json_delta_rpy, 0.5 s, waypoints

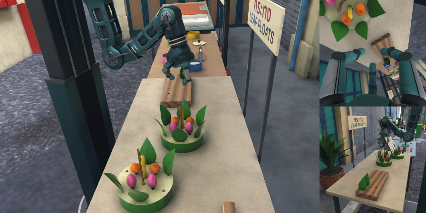R 355 77 238, -18 39 -90, -71 59 39, 44, tips 0 -30 152, 26 15 152, -26 15 152. Base. Camera 690 -760 629, -40 77 -50, 90 42 -8

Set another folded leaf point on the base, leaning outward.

{"arm": {"position": {"x": -57.0, "y": 194.1, "z": -23.0}, "rotation": {"roll": 4.7, "pitch": -5.4, "yaw": 13.2}, "grip": 0.29, "thumb": {"thumb_x": 0.0, "thumb_y": 0.1, "thumb_z": 0.6}, "index": {"index_x": 0.1, "index_y": 0.0, "index_z": -0.1}, "middle": {"middle_x": -0.1, "middle_y": 0.0, "middle_z": -0.1}}}
